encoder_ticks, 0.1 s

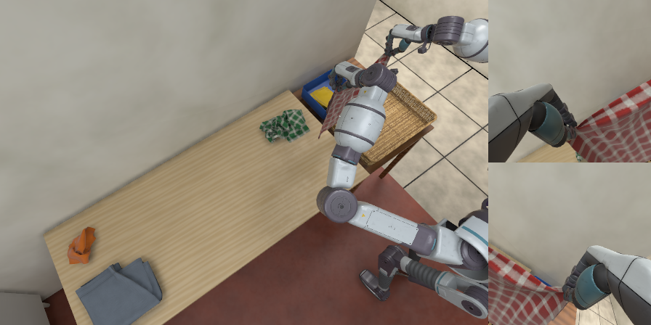R joints 144 41 -81 94 71 -84 52, 830 -145 506, 17 0 -98, 98 1 17, 0, tips 20 48 153, 29 58 153, 5 62 154. L joints 136 40 -72 96 65 -89 52, 830 141 487, 18 1 -98, -98 0 -18, 0, tips 20 -46 154, 31 -63 155, 7 -62 154. Torso joints 376. Base. Camera 350 906 1500, 37 -22 -90, -57 -82 -4
3687,2510,1124,3118,2860,1094,2645,0,20,48,153,29,58,153,5,62,154,3593,2500,1232,3141,2783,1036,2645,0,20,-46,154,31,-63,155,7,-62,154,376,0,0,2048

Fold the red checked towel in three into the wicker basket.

3687,2510,1124,3118,2860,1094,2645,0,26,83,136,28,37,143,7,50,148,3593,2501,1232,3141,2783,1037,2644,0,26,-84,136,28,-36,142,7,-51,148,376,-2,-28,2048
